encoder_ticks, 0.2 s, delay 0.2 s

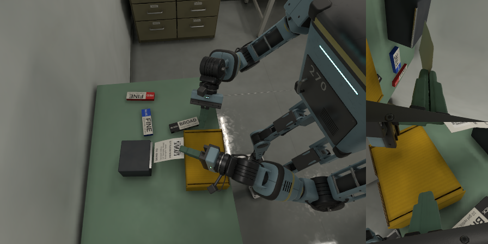R joints 41 18 -23 116 -131 84 -23, 479 -70 110, 32 63 -70, 89 -45 1, 0. L joints 34 5 -22 106 -147 40 74, 573 23 142, 76 -62 -19, 20 -5 98, 0. Torso joints 453. Base. Camera 644 282 837, -12 -46 -88, -97 26 0
2520,2252,1784,3371,557,3003,1791,0,2437,2104,1800,3253,376,2498,2892,0,453,0,0,2048

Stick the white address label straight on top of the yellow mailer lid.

2480,2209,1735,3344,480,2952,1786,0,2334,2145,1795,3356,369,2453,2885,0,453,0,0,2048
